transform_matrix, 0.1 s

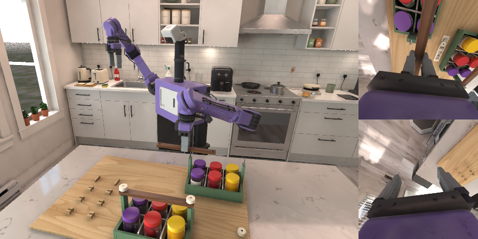R 386 -174 1402, 0 0 -100, 0 100 0, 94. L 353 451 1130, 1 -1 -100, 77 64 0, 21. Base. Camera 867 1063 1564, -57 -74 -36, -79 61 2
right matrix: -1.000 -0.003 0.001 0.386 -0.003 1.000 0.001 -0.174 -0.001 0.001 -1.000 1.402; gripper: 0.094
left matrix: -0.644 0.765 0.011 0.353 0.765 0.644 -0.006 0.451 -0.011 0.004 -1.000 1.130; gripper: 0.021
base: 0.000 0.000 0.000

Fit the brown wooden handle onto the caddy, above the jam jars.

right matrix: -1.000 -0.003 0.002 0.386 -0.003 1.000 0.000 -0.175 -0.002 0.000 -1.000 1.402
left matrix: -0.644 0.765 0.001 0.304 0.765 0.644 -0.002 0.492 -0.002 0.000 -1.000 1.130; gripper: 0.000
